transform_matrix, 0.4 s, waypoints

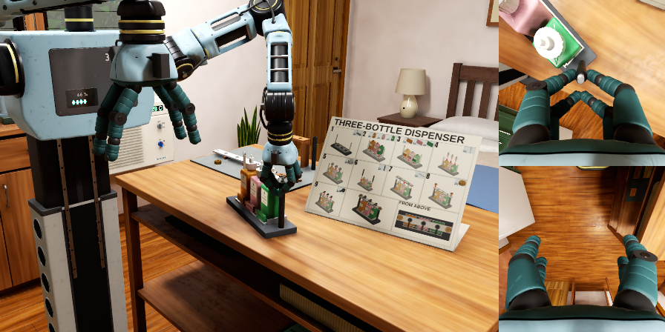R 555 -125 383, 0 0 -100, 0 100 0, 112, tips 19 -66 131, 19 66 131, -19 66 131, -19 -66 131. L 361 350 137, -10 15 -98, 89 45 -2, 10, tips 18 12 130, 19 -14 131, -19 -7 130, -19 4 130. Base. Camera 1116 -442 548, -70 64 -31, 67 74 1
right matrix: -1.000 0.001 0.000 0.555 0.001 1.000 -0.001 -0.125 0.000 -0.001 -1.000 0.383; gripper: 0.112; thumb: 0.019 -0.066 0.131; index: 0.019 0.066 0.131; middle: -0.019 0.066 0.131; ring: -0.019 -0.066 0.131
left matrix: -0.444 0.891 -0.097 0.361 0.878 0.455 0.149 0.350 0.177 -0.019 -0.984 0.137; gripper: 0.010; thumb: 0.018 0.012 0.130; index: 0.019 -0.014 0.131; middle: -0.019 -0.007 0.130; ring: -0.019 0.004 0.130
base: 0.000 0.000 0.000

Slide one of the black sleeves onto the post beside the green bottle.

right matrix: -1.000 0.002 -0.001 0.556 0.002 1.000 -0.002 -0.125 0.001 -0.002 -1.000 0.382
left matrix: -0.444 0.891 -0.097 0.362 0.879 0.454 0.147 0.350 0.175 -0.019 -0.984 0.137; gripper: 0.031; thumb: 0.018 0.025 0.131; index: 0.019 -0.026 0.131; middle: -0.019 -0.022 0.131; ring: -0.019 0.021 0.131
